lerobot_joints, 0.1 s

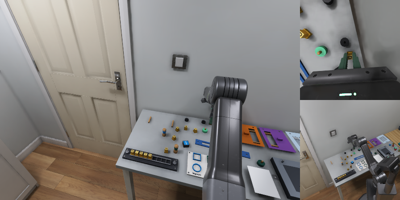R joints -29 67 46 3 62 99, 705 292 826, 5 7 -100, 94 33 7, 14. Torso joints 447. Base. Camera -105 64 1507, 58 58 -57, 71 -71 0
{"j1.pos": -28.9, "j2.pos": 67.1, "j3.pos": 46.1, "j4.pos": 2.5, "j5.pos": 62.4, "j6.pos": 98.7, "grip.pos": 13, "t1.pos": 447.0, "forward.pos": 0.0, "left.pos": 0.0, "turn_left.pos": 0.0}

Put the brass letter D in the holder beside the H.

{"j1.pos": -28.9, "j2.pos": 66.1, "j3.pos": 46.3, "j4.pos": 2.5, "j5.pos": 63.2, "j6.pos": 98.7, "grip.pos": 0, "t1.pos": 447.1, "forward.pos": 0.0, "left.pos": 0.0, "turn_left.pos": 0.0}
